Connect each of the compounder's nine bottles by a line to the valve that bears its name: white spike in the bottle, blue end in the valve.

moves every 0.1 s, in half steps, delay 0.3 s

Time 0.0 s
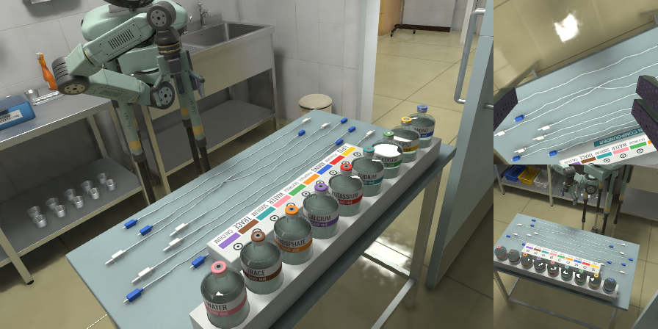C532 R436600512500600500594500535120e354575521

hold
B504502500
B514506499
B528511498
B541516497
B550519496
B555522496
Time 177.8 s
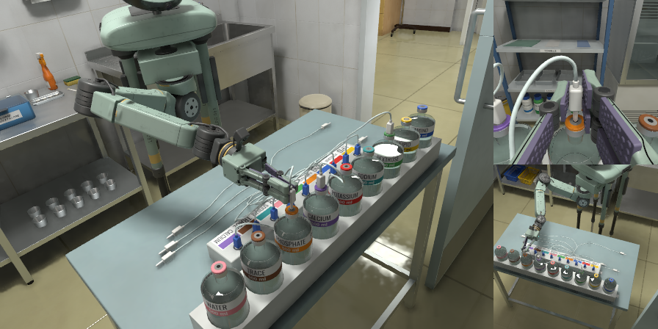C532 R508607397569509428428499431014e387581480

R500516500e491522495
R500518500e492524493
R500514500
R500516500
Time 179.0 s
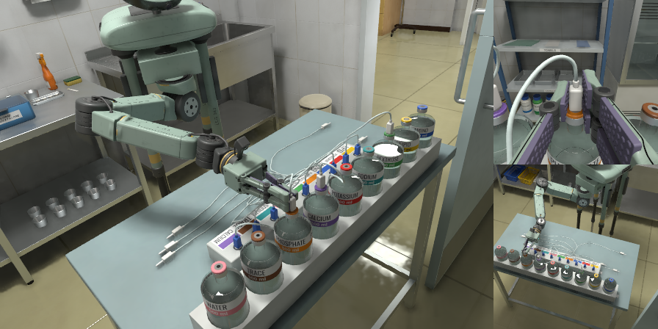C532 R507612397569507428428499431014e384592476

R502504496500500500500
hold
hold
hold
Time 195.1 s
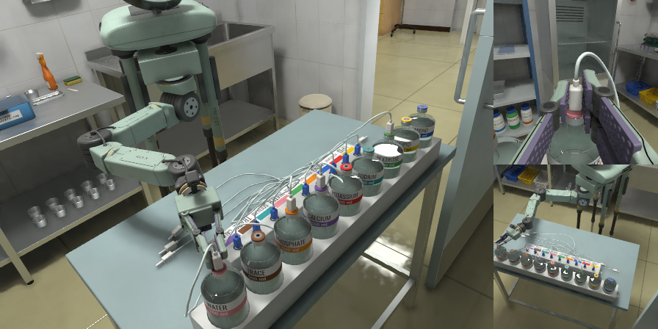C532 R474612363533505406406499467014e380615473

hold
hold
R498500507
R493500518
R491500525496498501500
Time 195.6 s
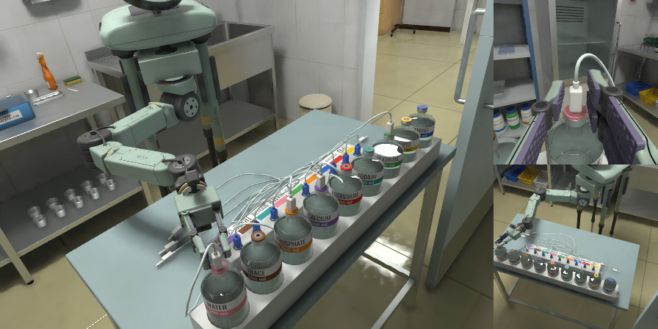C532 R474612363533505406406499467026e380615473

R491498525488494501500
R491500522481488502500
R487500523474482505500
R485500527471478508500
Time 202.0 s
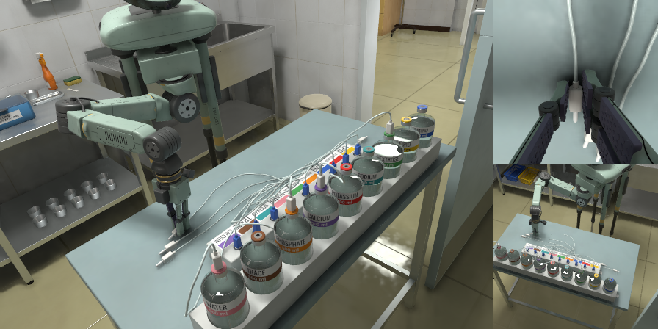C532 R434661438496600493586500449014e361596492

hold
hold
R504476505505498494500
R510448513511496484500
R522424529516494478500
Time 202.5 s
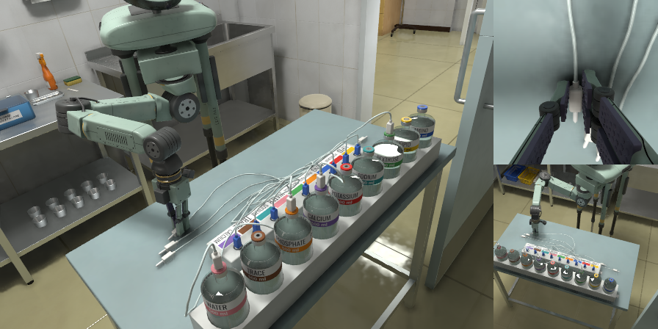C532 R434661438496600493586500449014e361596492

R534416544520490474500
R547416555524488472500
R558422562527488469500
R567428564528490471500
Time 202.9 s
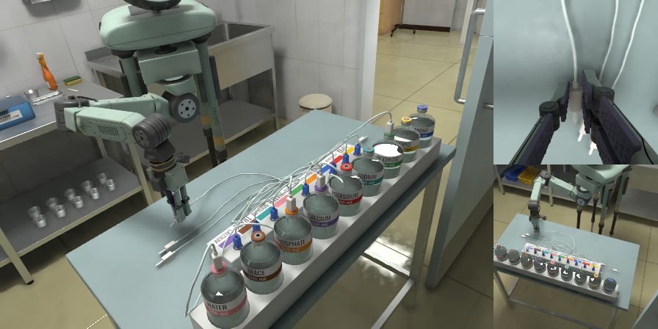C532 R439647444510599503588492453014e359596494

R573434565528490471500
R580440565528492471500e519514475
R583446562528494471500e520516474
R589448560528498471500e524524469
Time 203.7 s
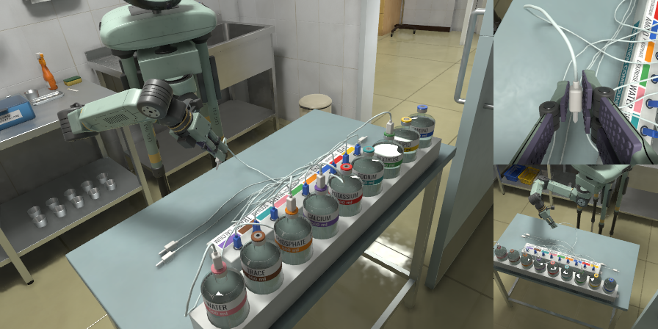C532 R467621468544581538586474456014e365600487

R603464542531506471500
R602468537529508472500
R602468535529510472500
R606470532530512474500e547540469
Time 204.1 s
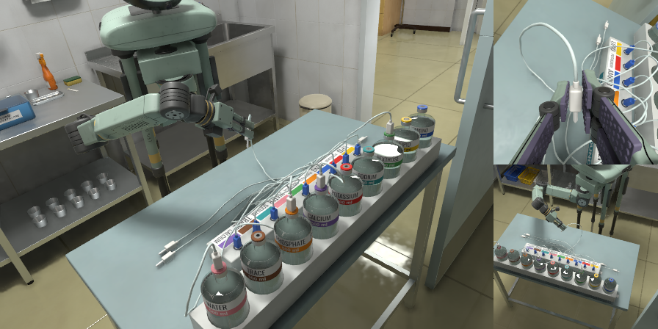C532 R490612479561557554578467447014e374608478

R606474527529514475500e545536473
R607476524529516475500
R610478521529518475500
R610480519529520478500
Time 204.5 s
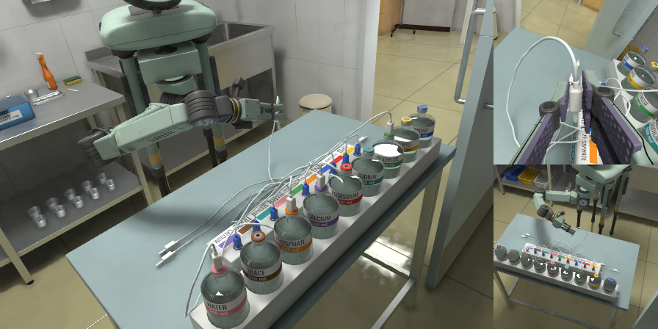C532 R509606485572536559569466436014e382614472

R612482517529520478500
R614484513527522479500
R614486510528524481500
R616488509527526482500
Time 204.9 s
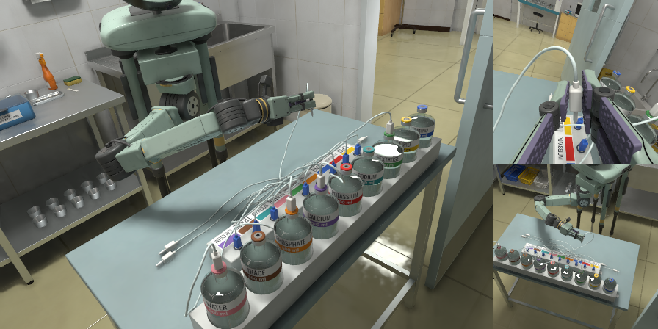C532 R532601490583511554555470422014e394622467

R615490508526528485500
R613494506525528486500
R613496506524530489500
R615498505522532493500
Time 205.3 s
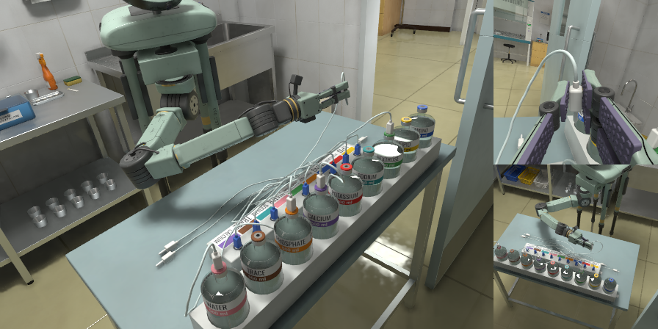C532 R559597492592488538536483408014e416627462

R615500505519534495500e607438508
R612506507517538499500e616426519
R605512508515538506500e612412530
R591514510513538513500e605404541
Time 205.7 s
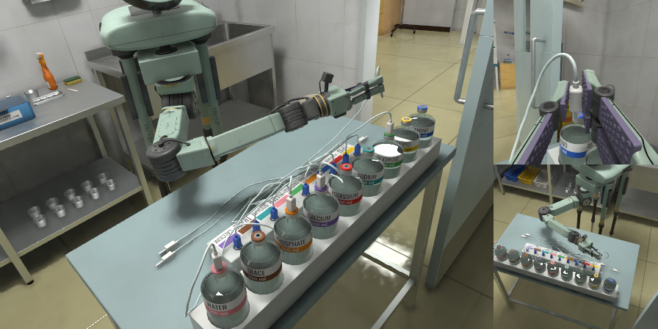C532 R580596493596479518517495402014e431622462

R578514513509536518500e598404551
R565518516504534522500e585404558
R549520515501532527500e569414560
R531520511500526526500e552444548
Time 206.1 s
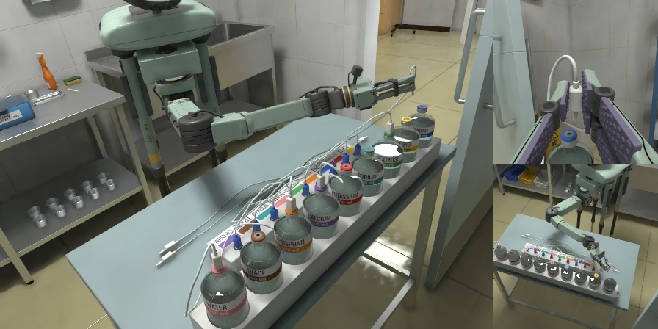C532 R601598495598483491492506401014e454607467

R519518511498520524500e540470535
R509516505499514518500e523486520
R504512505499510516500e515494513
R501506502e508498507
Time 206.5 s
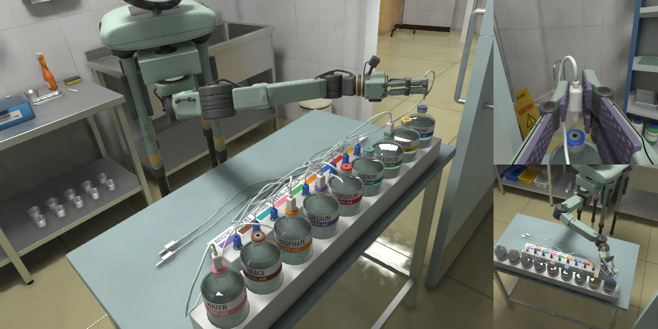C532 R611602498595502469469503405014e471590480

R500502500
hold
hold
hold
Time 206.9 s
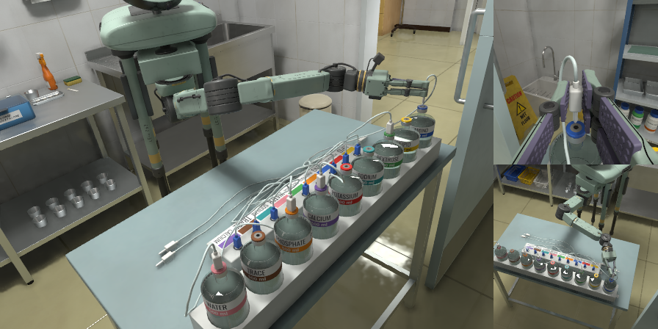C532 R611604499593508465465500406014e473589482

R500504500
R500510500e502520493
R500512500e503528490
R502512499e504528492
R500510500e502522493
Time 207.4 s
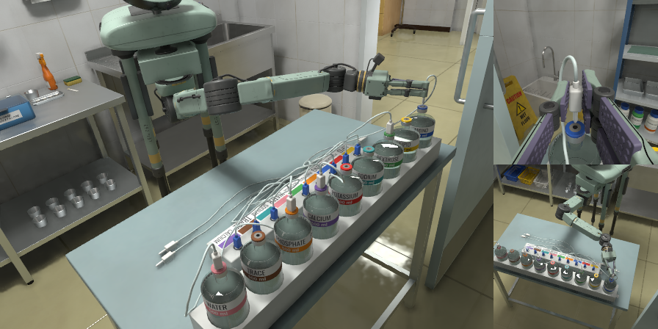C532 R611604499593508465465500406014e473590482

R500512500
R500510500
R500512500
R500512500
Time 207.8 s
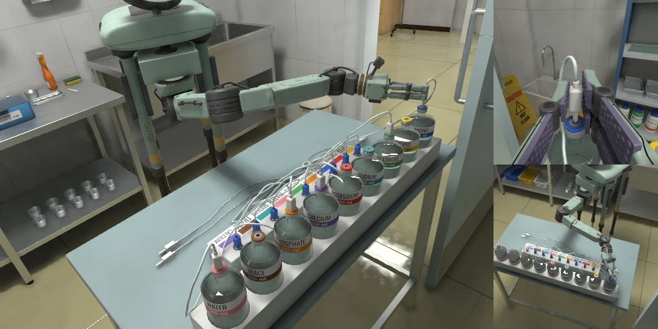C532 R611607499593508465465500406014e473595480

R500516500
R500518500
R500516500
R500514500
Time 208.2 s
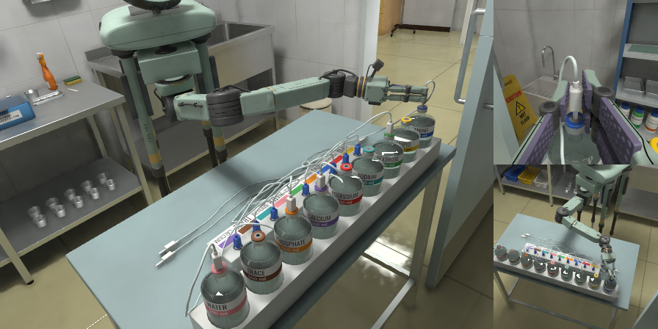C532 R611608499593507465465500406014e474597479

R502520499
R502522499
R502526499
R502530499
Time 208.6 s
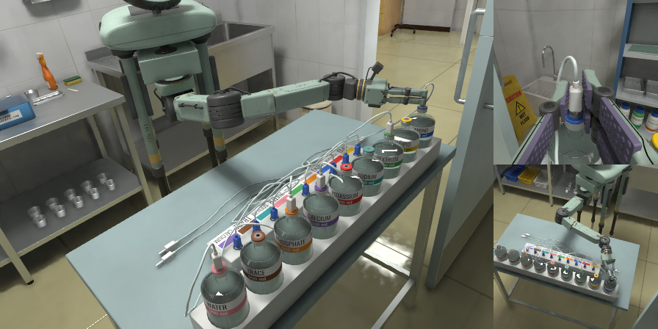C532 R611610499593507465465500406014e474598479

R502528499
R502528499
R502532499
R502536499
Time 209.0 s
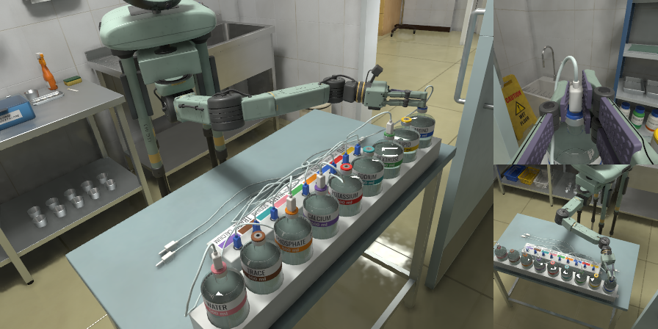C532 R611612499593506465465500406014e474600479

R502540499
R502546499
R503504498501500502500
hold
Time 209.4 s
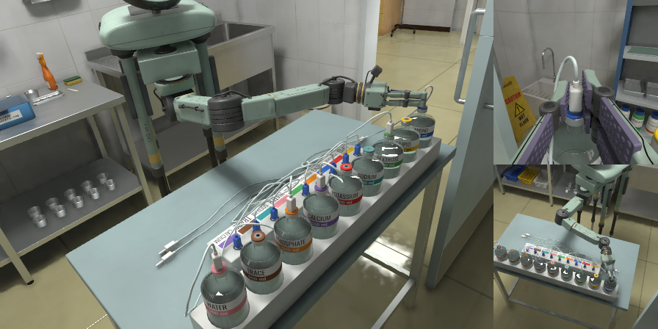C532 R611612499594504465465499406014e474601479

hold
R500504500500500500500
hold
hold
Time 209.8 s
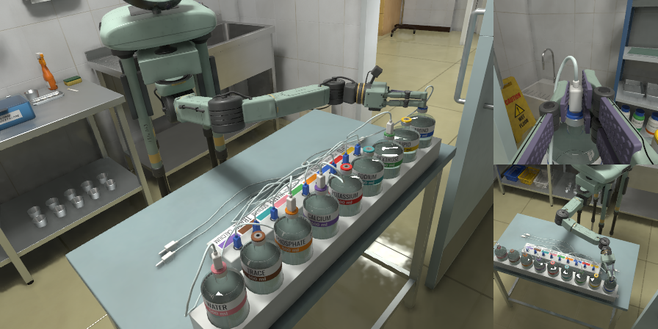C532 R611612499594505465465499406014e474601479

R502500499
R502498499
R502496499
hold
hold
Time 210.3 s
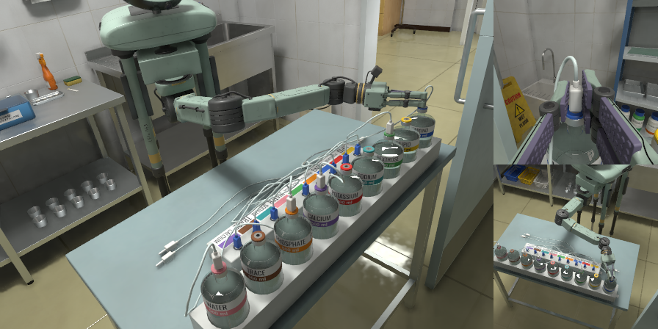C532 R611612499594504465465499406014e474601479

hold
R500498500500500500512
hold
R500498500
hold
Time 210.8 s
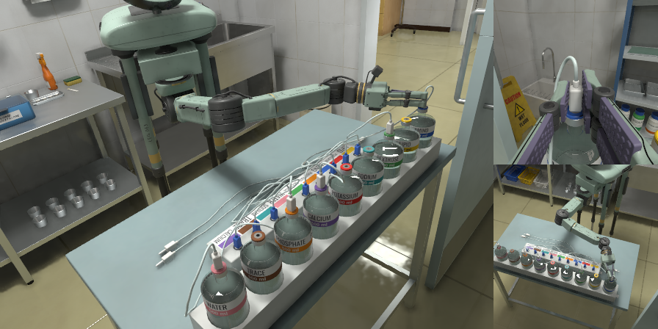C532 R612612499594505465465499406014e474600479

hold
hold
R494500502
R480500507
R469498509499496498500
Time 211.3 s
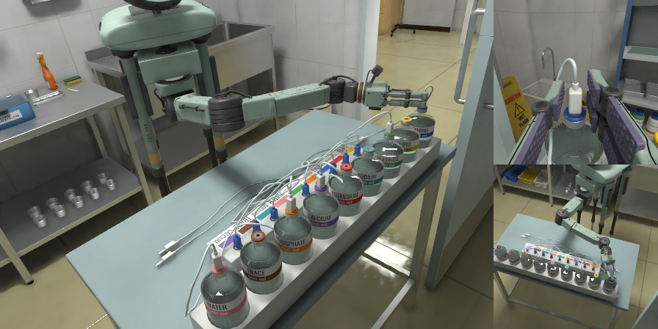C532 R612612498594505465465499406026e474600479

R462494509496488495500
R450490503492480493500
R430488498488472491500
R413486489487466490500
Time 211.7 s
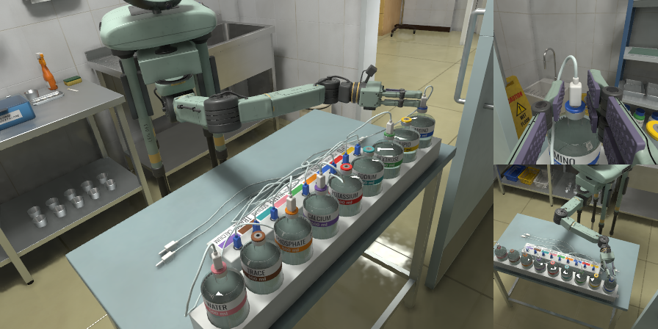C532 R606611500595503469469499405026e469600476

R404488480485464491500
R398488475485464494500
R395492475486466498500
R394496473487468503500
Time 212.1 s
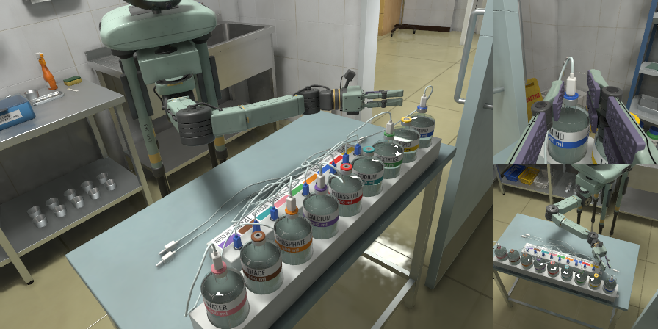C532 R591609499599496487487493401026e454602468

R392500472488468507500
R392502472487470510500
R392504472485472514500
R394508471485476517500
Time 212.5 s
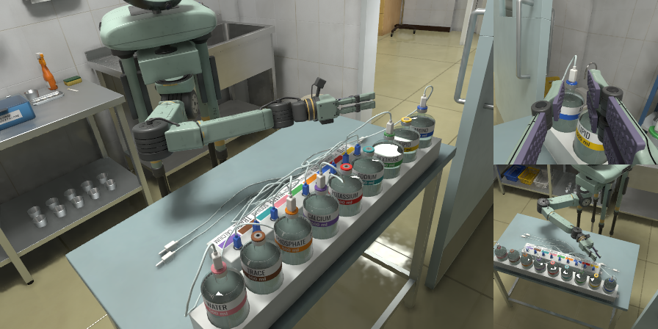C532 R566607493599497514513482403026e418607463

R396510469486478521500
R393514469486480524500
R394516468487482525500
R395518465485484527500e433450547
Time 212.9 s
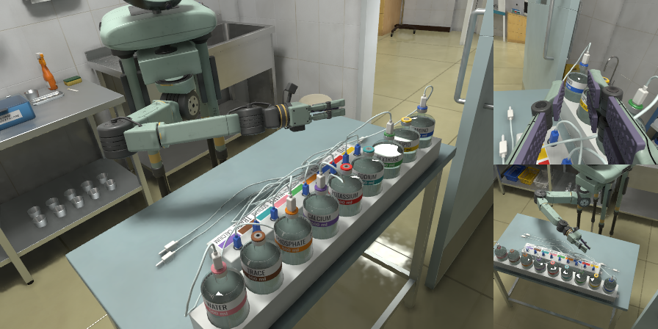C532 R546609488595508529530475408026e400605466

R398520465484486528500
R398524463483488531500
R397524458483490533500
R400526459483492533500e465470537
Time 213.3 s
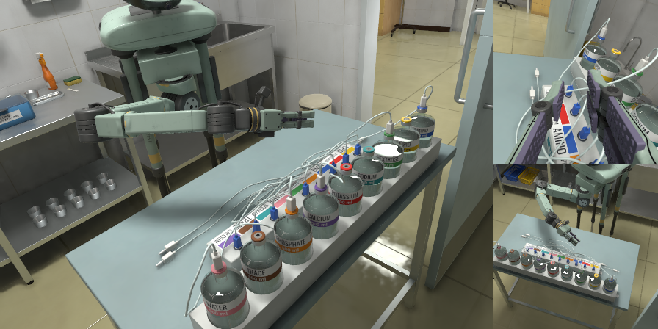C532 R524612481588529538545472415026e383597475

R400528456483494533500e471488528
R399530451483496533500e474496522
R400530449482496536500e479502516
R404530448482496536500e485508509
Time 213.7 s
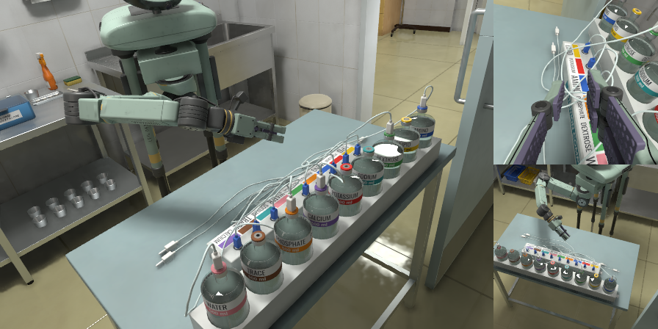C532 R503617473577552538556474422026e374588485

R406534444482498536500e487502510
R408534442481500535500e492500509
R405536439480500536500e493500508
R410536438481500535500e498492507
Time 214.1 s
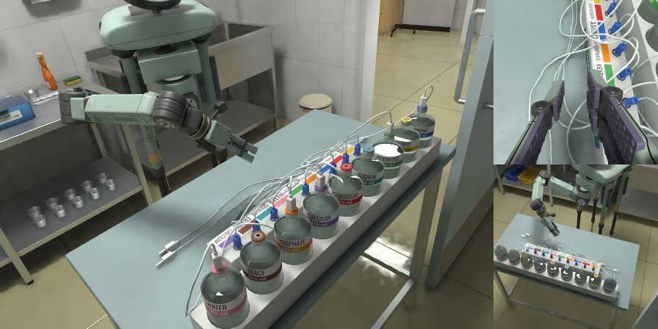C532 R480625461558576530565480426026e368589489

R412536434481502535500e500500500
R413538433480502536500e502498499
R417540432481502535500e504504495
R419540431481502535500e505508491
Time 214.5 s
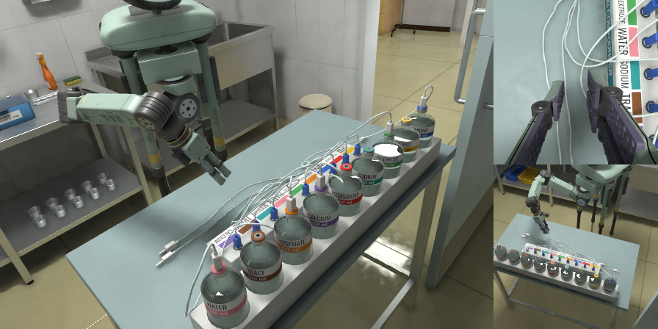C532 R462631449540589520568485428026e366589491

R421544430480502536500e508500491
R433542436481504535500
R444538444483504531500
R462532461488502524500
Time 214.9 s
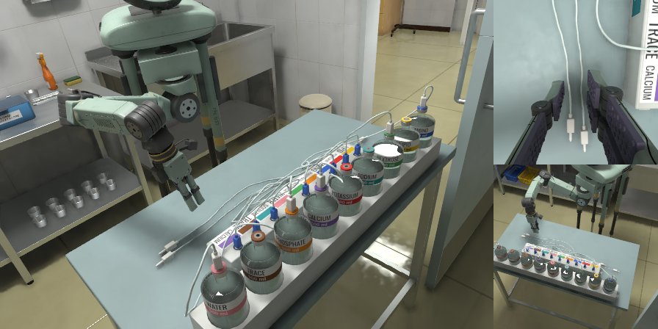C532 R443641433515599505570493429026e366590489

R476528476491500517500e510506490
R489518489494500512500e504512492
R496508495
hold
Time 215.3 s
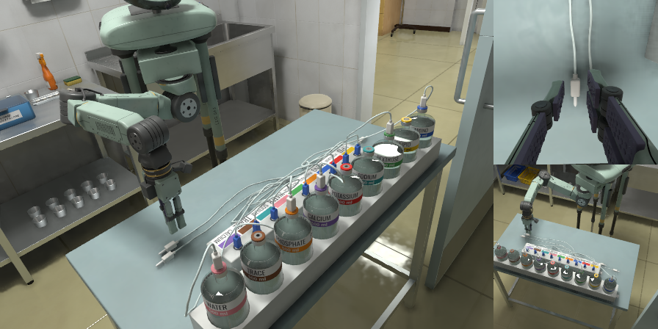C532 R435647425498600497569499428026e369588488

hold
R500500500
R499514498
R496538498498498501500
R496552498
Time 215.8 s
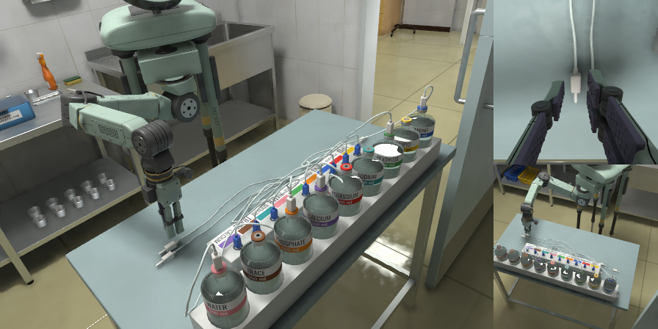C532 R434649424494600495569500428026e369590487

R498546497
R499534498
R499520498
R500510500
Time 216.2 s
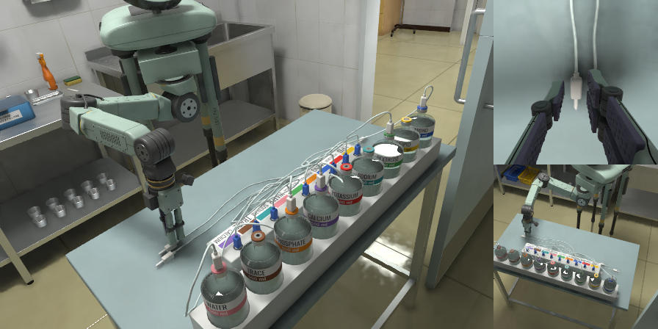C532 R433656424494600494570500429026e369593486

hold
hold
R500504500500500500474
hold
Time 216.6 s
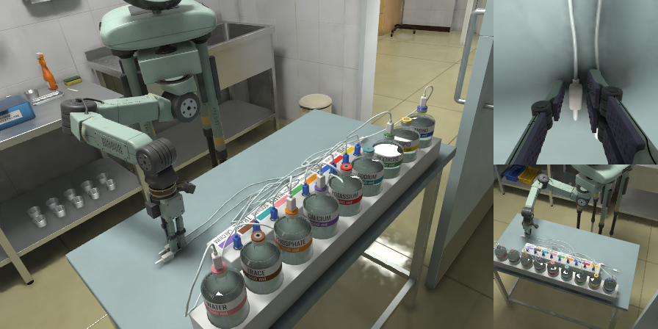C532 R433660423494600494570500429026e368595486

hold
hold
hold
hold
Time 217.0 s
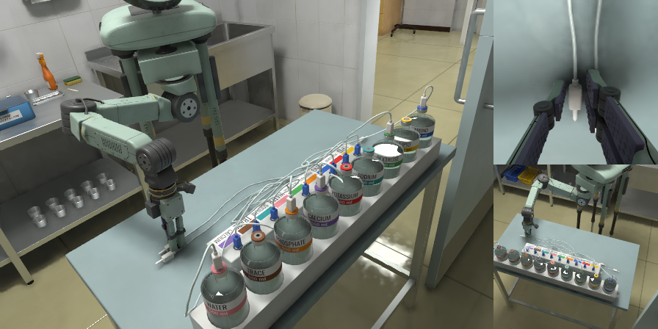C532 R433660423494600494570499429020e368595486

hold
hold
hold
hold
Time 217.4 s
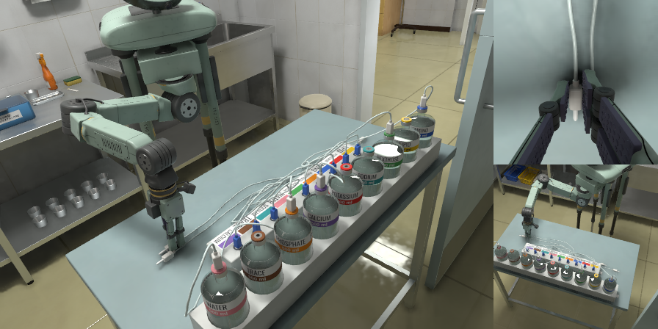C532 R433660423494600493570499429014e368595486

R499480506510500497500
R500456510520500493500
R505434516526498488500
R508424524531496484500
R509424528535496483500
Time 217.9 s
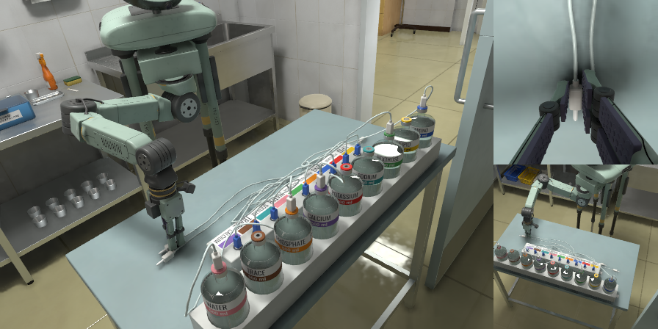C532 R433659424495600496570501429014e368595486

R510428533534496482500
R517432535533496480500
R520436535533498480500
R522438536534498479500
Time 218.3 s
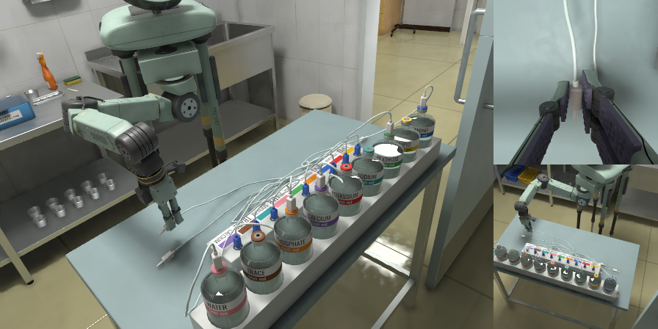C532 R434644428506598517572508431014e371593484

R528440536533500477500
R534444537532502476500
R538444536530502474500
R543448533529504475500e507512492
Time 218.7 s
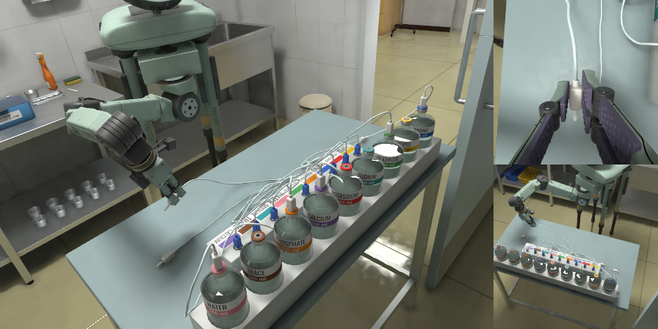C532 R438630436519589540575513435014e373594482

R550450532528506474500e502512496
R557452532526510472500
R560454529525512470500
R567458524524516472500
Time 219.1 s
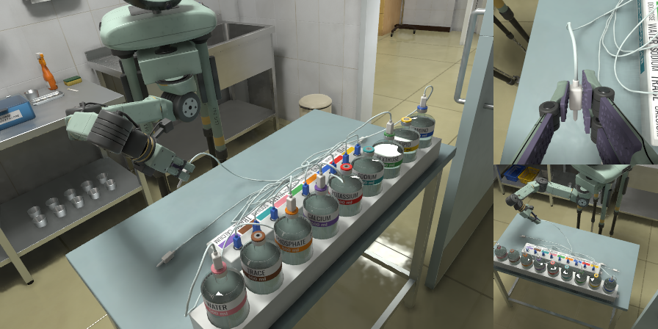C532 R446618443535574558576513437014e375597480

R573464519521520471500
R579468517518522471500e488530501
R581472513516524472500e488528501
R585476508513528475500e486528505
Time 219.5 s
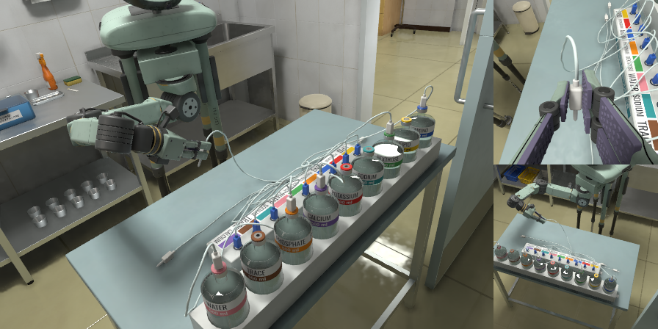C532 R459608450553554565573510433014e375602479

R588482503512530476500e488530504
R589486497509532478500
R588488493507534480500
R587494488505536481500
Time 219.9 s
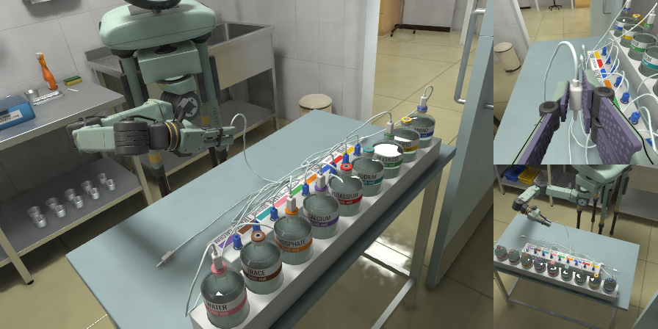C532 R476602453572534560563505422014e373607479

R587496486504538482500
R583500484502538486500
R581502481501540489500e502494499
R579504477500540490500e508478497
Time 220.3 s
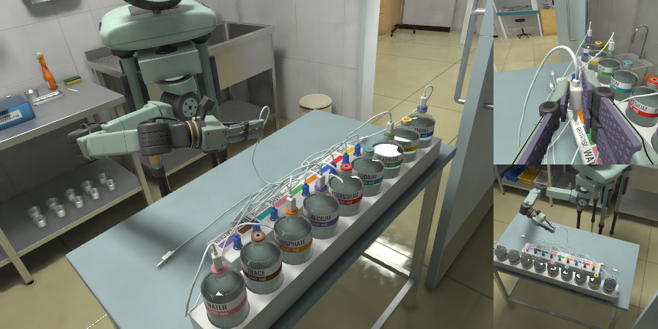C532 R495599452588519543543503410014e372613478

R576504474500540490500
R569506472500540493500
R566506471498540494500
R564508471498540494500
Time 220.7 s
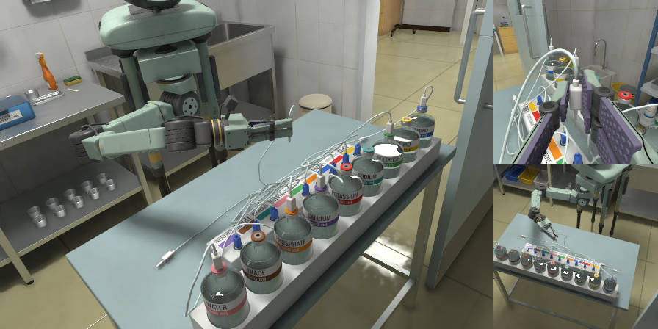C532 R512599448598510518518502402014e374612477

R558508470498540497500
R554510468499542498500
R548508471497540500500
R541508468498540501500e576408507
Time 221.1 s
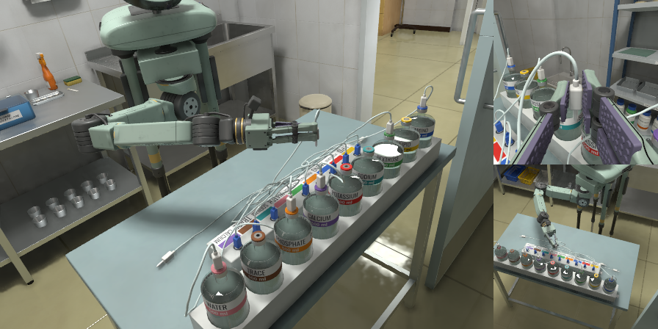C532 R527600442599504490490502400014e380602475

R534510469498540504500e575428505
R523512474499536506500e565448506
R515510481499530506500e554462504
R509510488500524507500e538474503
